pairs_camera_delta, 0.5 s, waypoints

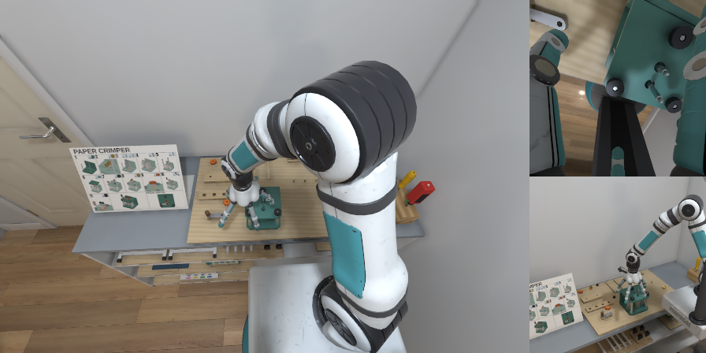R -60 108 809, 6 57 82, 85 40 -34, 158, tips 0 -89 146, 110 -36 131, 53 73 147, -52 72 147, -112 -37 130. Base. Camera 905, 0 -59 -81

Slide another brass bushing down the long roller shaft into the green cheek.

position x=+81 y=-25 z=+18 rotation rx=-1.1 ry=-9.2 rz=-11.9 grip=-30 thumb thumb_x=+0 thumb_y=+17 thumb_z=+0 index index_x=+2 index_y=-1 index_z=-2 middle middle_x=-11 middle_y=-15 middle_z=+0 ring ring_x=+11 ring_y=-15 ring_z=+0 little little_x=-1 little_y=+0 little_z=+0 | base forward=+0 left=-1 turn_left=+0.0
